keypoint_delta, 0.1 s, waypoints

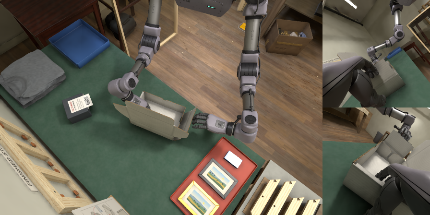R -81 1030 475, 0 100 -2, 93 -1 -38, 96, tips 15 -8 123, 25 101 126, 5 105 126, -16 106 122, -40 102 103. L 222 935 370, -54 81 22, 76 58 -30, 55, tips 15 -13 124, 24 -82 126, 5 -83 125, -14 -84 122, -35 -82 109. Base. Camera 1047, 3 90 43, 100 -3 0

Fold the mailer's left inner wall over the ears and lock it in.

R502513504502494503473506513t500500500i501504499m500478502r500500500l500500501 L452493524482489505501498494t500501500i500501500m500502500r500501500l500500500 B500499501
